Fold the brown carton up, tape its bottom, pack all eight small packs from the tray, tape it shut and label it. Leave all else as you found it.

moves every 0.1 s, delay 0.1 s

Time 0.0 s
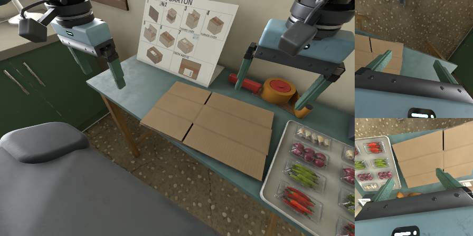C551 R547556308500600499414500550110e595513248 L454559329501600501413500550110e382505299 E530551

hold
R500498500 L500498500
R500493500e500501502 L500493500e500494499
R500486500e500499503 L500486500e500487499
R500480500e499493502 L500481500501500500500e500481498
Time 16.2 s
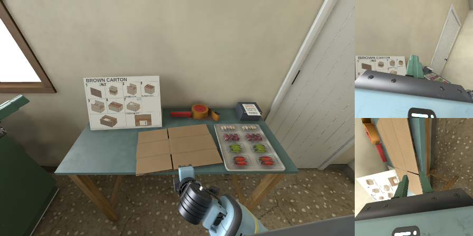C540 R505640329489564576509577437030e579628259 L398556336555476580580488441000e357568216 E491540

L515539532473500458500e514538524
L527543532472503459500e517535527
L538546532469505461500e519532531
L546544531466508462500
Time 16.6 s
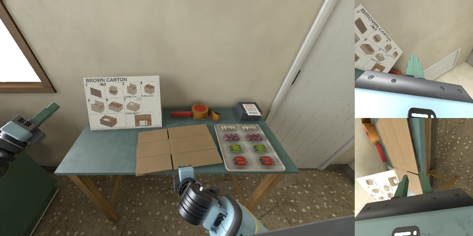C540 R505640328489564576509577436030e579628258 L404573350539481590551423462000e363584226 E491540

L552544530463510463500
L556537529461510463500e527521542
L557534525459509464500e530518543
L551530519460507468500e527510538
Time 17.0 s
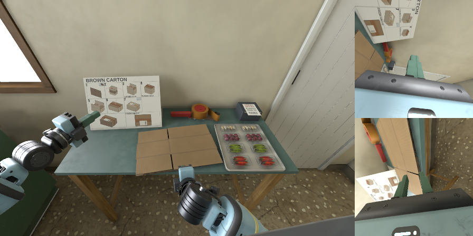C540 R505640328489564576509577436030e579628258 L426592363547506588495401510000e373594243 E491540

L540526514464503473500e523505531
L531524510468500477500e520503525
L527524508471498479500e518503521
L524521508473495481500e517502519
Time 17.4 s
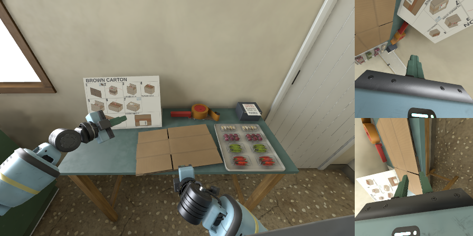C540 R505640328489564576509577436030e579628258 L444603369558527577460427555000e384597258 E491540

L523522507473494483500e518502518
L523520505473493484500e518500517
L523520503474493485500e517500516
L522518503474492486500e517499516
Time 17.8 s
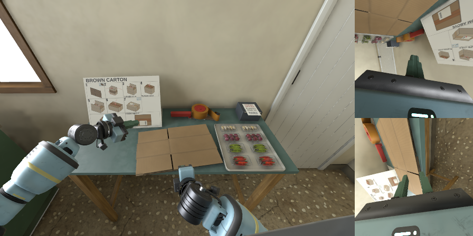C540 R505640328489564576509577436030e579628259 L456614373562542567438475574000e392598266 E491540

L522518502474492488500e518499516
L522515501476492489500e518498515
L522516499476491490500e517498514
L521514499477490491500e517497513
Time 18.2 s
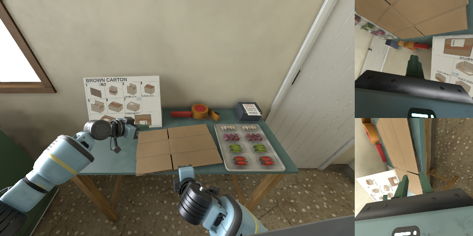C540 R505640328489564576509577436030e579628258 L465622373563553556427515567000e399598272 E491540

L519513498478490492500e517497512
L518511497479490493500e516496512
L518512497479490494500e516496511
L517510497480491495500e515496511
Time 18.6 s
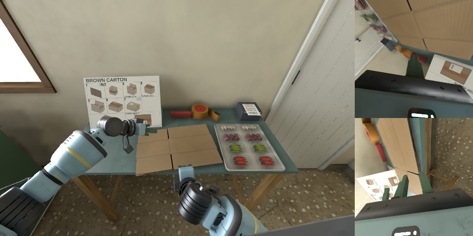C540 R505640328489564576509577436030e579628259 L474628373562563547422544545000e407596278 E491540

L515508496482491496500e514495510
L514509496483490497500
L514506497484490498500
L512508496485491498500
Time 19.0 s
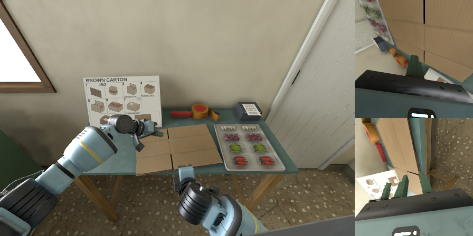C540 R505640328489564576509577437030e579628259 L481631371560570537421558518000e413595282 E491540

L511506496487492499500
L510505495488492499500
L509504496489492499500
L508504497490493500500e507494506
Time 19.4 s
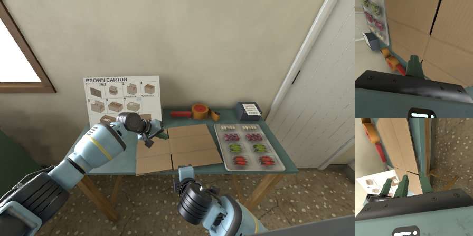C540 R505640328489564576509577436030e579628258 L486634369557576530421561494000e419593285 E491540

L507503497491494500500
L506502497492494500500
L505501497494495500500
L504501498495496500500
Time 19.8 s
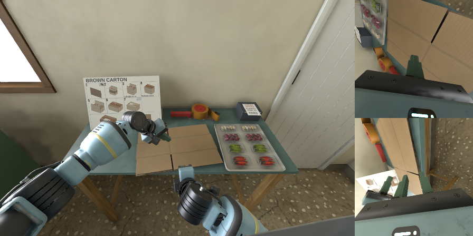C540 R505640328489564576509577436030e579628258 L489636368555580525423560478000e422591287 E491540

L503502498495497500500
L502501499497498500500
L502501499498498500500
hold
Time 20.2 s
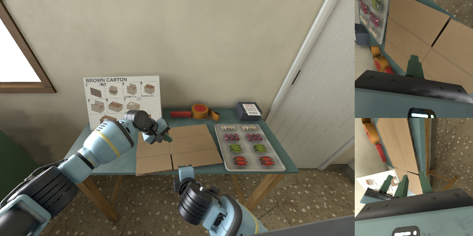C540 R505640328489564576509577436030e579628258 L490636367553582522424558470000e424591287 E491540

hold
hold
R498507508 L504513501
R497514516 L508526502
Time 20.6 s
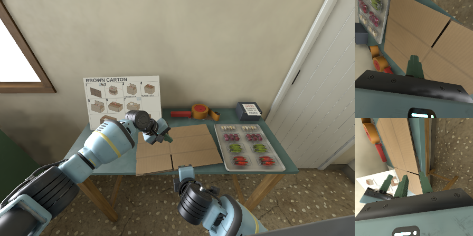C540 R505640328489564576509577436030e579628258 L491636367553582522424557469000e425591287 E491540

R497516519 L509529502
R498514517 L508524502
R498512514 L505521501500499501500
R498510511 L503517500
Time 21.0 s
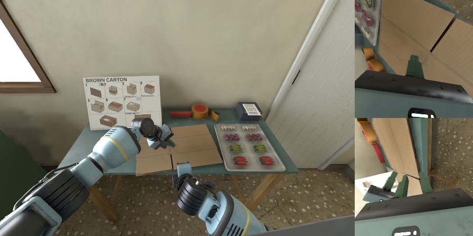C540 R504646335489564576509577436030e578628261 L494647367553582522424558469000e431593287 E491540

R498509510 L501513500
R499508509 L500511500
R499506508 L500506500
R499506507 L500506500500500500500
